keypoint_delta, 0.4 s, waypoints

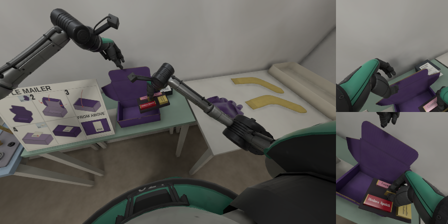R -88 413 419, -19 98 -5, -23 1 97, 0, tips 14 37 124, 23 49 125, 5 52 125, -11 42 56, -22 42 51. L -212 270 486, 23 96 16, 22 11 -97, 29, tips 15 -25 124, 24 -68 126, 6 -69 125, -10 -40 66, -21 -39 59. Base. Camera 577, 1 79 61, 100 -1 0

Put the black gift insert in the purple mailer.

R413528512489498500494498510t504521492i498490496m501489494r500500500l500500500 L500500500501500495499499504t500500500i499500500r500500500l500500500 B500500500
